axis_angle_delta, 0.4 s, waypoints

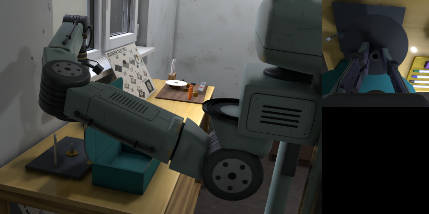R 716 -328 176, 0 0 -100, 5 -100 0, 23. Base. Camera 244 573 521, 20 -93 -32, -97 -24 7

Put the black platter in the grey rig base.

position: 0.5 2.3 -7.1; rotation: 0.00 0.04 -1.00 2.1; gripper: 1.2
base: 0.0 0.0 0.0
